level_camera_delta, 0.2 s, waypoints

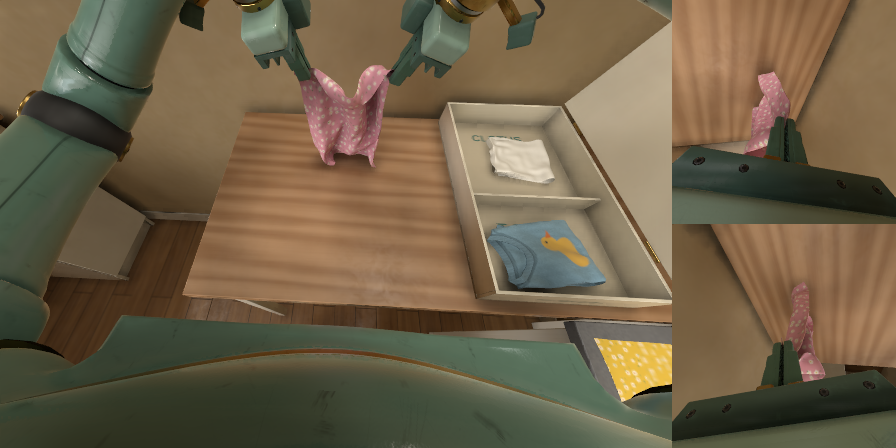R 101 217 380, -28 89 37, -14 35 -93, 3. L -55 215 389, 25 90 35, 1 -36 93, 3. Base. Head 3 64. Camera 459, 0 90 44, 100 0 0

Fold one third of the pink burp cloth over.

R498496499501498500497 L498496499500500500502
